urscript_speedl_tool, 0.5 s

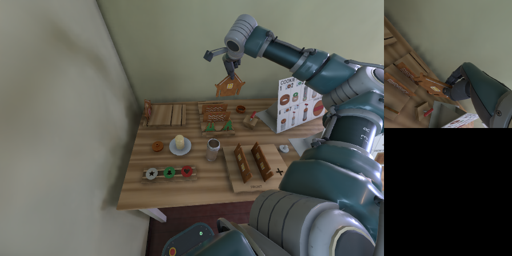R 179 287 568, 35 93 9, -15 -4 99, 1, tips 14 37 125, 17 53 124, 4 53 125, -10 40 66, -21 39 59. Base. Head -26 49. Camera 598, 0 75 66, 100 0 0

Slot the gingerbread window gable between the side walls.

speedl(in_tool([-0.006, -0.014, -0.012, -0.01, 0.00, -0.02]), a=5)
rq_move(255)
set_thumb([0.000, 0.000, 0.000])
set_index([0.000, 0.000, 0.000])
set_middle([0.000, 0.000, 0.000])
set_ring([0.000, 0.000, 0.000])
set_little([0.000, 0.000, 0.000])
set_base([0.000, 0.000, 0.000])
set_head([0.00, 0.00])
